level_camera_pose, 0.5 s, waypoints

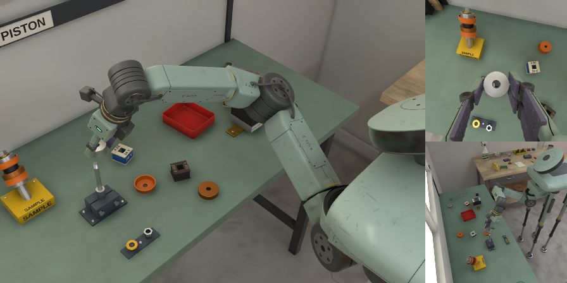R -228 759 784, -39 89 24, 52 0 85, 42. Base. Camera 978, 3 69 73, 100 -4 0
R443690446461589524552500585042 B500500500

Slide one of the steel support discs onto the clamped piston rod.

R442693442461589524552500585032
